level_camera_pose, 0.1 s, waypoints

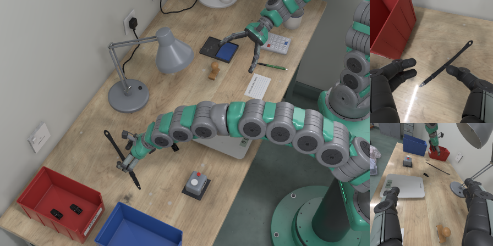R 178 1267 1181, -67 36 -65, -74 -37 56, 126, tips 0 -75 146, 12 74 147, -12 74 147. L -222 1368 812, -62 78 8, 21 7 98, 55, tips 0 37 135, 12 -36 136, -12 -36 136. Camera 1502, -1 82 57, 100 1 0
R545817545433536435426463556126t500500500i500500500m500500500 L445842453438578508521507598055t500500500i500500500m500500500

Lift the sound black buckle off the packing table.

R544817545433536435426463556126 L437849459438578503516509598056
